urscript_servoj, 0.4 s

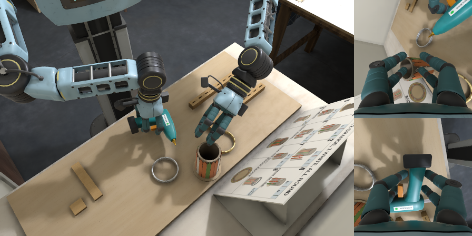R joints 67 10 -83 86 -110 98 80, 419 3 75, -8 -12 -99, -99 11 7, 30, tips 19 -17 131, 19 29 131, -19 26 131, -19 -38 131. L joints 81 52 -101 88 137 -33 -41, 565 111 136, 27 -77 -58, -61 33 -72, 25, tips 19 20 131, 19 -20 131, -19 -20 131, -19 20 131. Torso joints 756. Base. Camera 893 -107 777, -52 23 -82, 43 90 -3
servoj([1.1763, 0.1775, -1.4546, 1.4949, -1.9175, 1.7170, 1.4000]) # right
rq_move(187) # right
set_thumb([0.019, -0.017, 0.131]) # right
set_index([0.019, 0.029, 0.131]) # right
set_middle([-0.019, 0.026, 0.131]) # right
set_ring([-0.019, -0.038, 0.131]) # right
servoj([1.4055, 0.9024, -1.7704, 1.5410, 2.3982, -0.5735, -0.7102]) # left
rq_move(199) # left
set_thumb([0.019, 0.020, 0.131]) # left
set_index([0.019, -0.020, 0.131]) # left
set_middle([-0.019, -0.020, 0.131]) # left
set_ring([-0.019, 0.020, 0.131]) # left
set_torso([0.756])
set_base([0.000, 0.000, 0.0000])

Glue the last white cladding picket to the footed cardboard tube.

servoj([1.1814, 0.1793, -1.4494, 1.5014, -1.9127, 1.7235, 1.4028]) # right
rq_move(222) # right
set_thumb([0.019, -0.012, 0.130]) # right
set_index([0.021, 0.022, 0.129]) # right
set_middle([-0.015, 0.018, 0.129]) # right
set_ring([-0.019, -0.031, 0.131]) # right
servoj([1.4340, 0.8853, -1.7980, 1.5246, 2.4259, -0.5713, -0.7188]) # left
set_thumb([0.019, 0.021, 0.131]) # left
set_index([0.019, -0.021, 0.131]) # left
set_torso([0.753])
set_base([0.000, 0.000, -0.0001])
